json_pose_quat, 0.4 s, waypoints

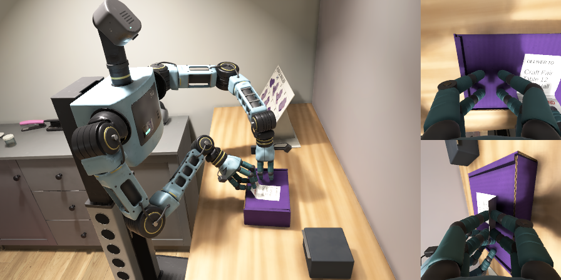R 443 11 950, 76 -4 -65, -64 4 -76, 0, tips 18 -6 130, 19 6 130, -19 4 130, -19 -7 130. L 485 92 931, 4 -1 -100, 1 -100 1, 20, tips 19 19 130, 19 -18 129, -19 -17 129, -19 18 129. Base. Camera 526 -848 1643, -21 84 -51, 98 19 -9
{"right": {"position": [0.443, 0.011, 0.950], "rotation": [0.290, -0.622, 0.660, -0.305], "gripper": 0.000, "thumb": [0.018, -0.006, 0.130], "index": [0.019, 0.006, 0.130], "middle": [-0.019, 0.004, 0.130], "ring": [-0.019, -0.007, 0.130]}, "left": {"position": [0.485, 0.092, 0.931], "rotation": [0.004, 1.000, 0.003, 0.019], "gripper": 0.020, "thumb": [0.019, 0.019, 0.130], "index": [0.019, -0.018, 0.129], "middle": [-0.019, -0.017, 0.129], "ring": [-0.019, 0.018, 0.129]}, "base": [0.000, 0.000, 0.000]}

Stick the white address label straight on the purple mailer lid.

{"right": {"position": [0.440, 0.012, 0.941], "rotation": [0.290, -0.622, 0.659, -0.306], "thumb": [0.018, 0.010, 0.121], "index": [0.019, -0.020, 0.114], "middle": [-0.019, -0.019, 0.115], "ring": [-0.019, 0.016, 0.115]}, "left": {"position": [0.484, 0.094, 0.917], "rotation": [0.000, 1.000, 0.003, 0.013], "gripper": 0.028, "thumb": [0.019, 0.022, 0.131], "index": [0.019, -0.023, 0.131], "middle": [-0.019, -0.022, 0.131], "ring": [-0.019, 0.021, 0.131]}}
